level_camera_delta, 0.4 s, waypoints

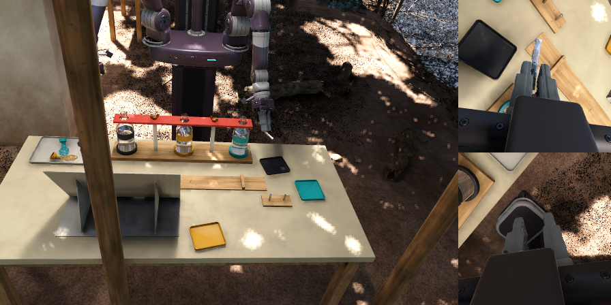R -498 827 1412, 0 100 0, -86 0 52, 24. L 244 874 1280, 19 74 -64, -73 -33 -60, 11. Base. Camera 1071, 6 62 78, 100 -10 0

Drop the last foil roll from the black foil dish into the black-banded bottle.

R500500500 L357436489499477548497 B500500500
